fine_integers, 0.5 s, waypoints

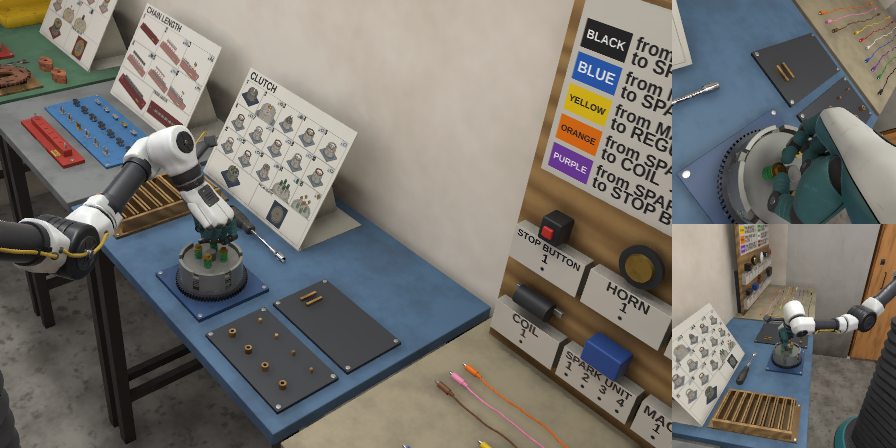R 568 -316 956, 4 12 -99, -21 -97 -13, 4, tips 17 32 107, 18 58 108, 7 45 62, -10 43 56, -22 41 51. Base. Camera -544 -845 1852, 80 20 -57, 28 -96 7
56758,-31567,95623,-29986,3245,-448,417,1727,3238,10697,1831,5810,10781,664,4501,6229,-994,4318,5575,-2158,4149,5080,0,0,0

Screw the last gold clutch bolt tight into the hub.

56836,-31436,95492,-30188,-1687,82,568,1722,3206,10630,1775,6223,10775,666,4361,7368,-982,4092,6373,-2185,4036,5736,-3,-3,0
